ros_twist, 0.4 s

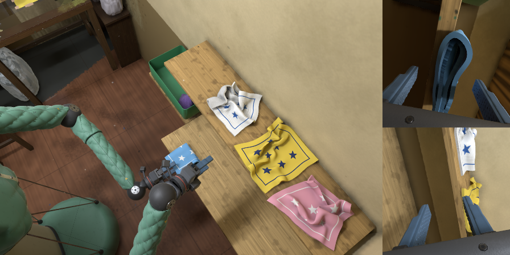R 803 -312 1123, 94 14 -31, 31 4 95, 50. L 731 -152 784, 100 0 0, 0 0 100, 85. Base. Camera 595 -554 2079, 23 37 -90, 83 -55 -2

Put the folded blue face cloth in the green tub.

right_twist: {linear: {x: 0.000, y: 0.000, z: 0.000}, angular: {x: 0.00, y: 0.00, z: 0.00}}
right_gripper: {position: 0.050}
left_twist: {linear: {x: 0.015, y: 0.001, z: -0.002}, angular: {x: 0.00, y: 0.00, z: 0.00}}
left_gripper: {position: 0.085}
cmd_vel: {linear: {x: 0.000, y: 0.000}, angular: {z: 0.000}}
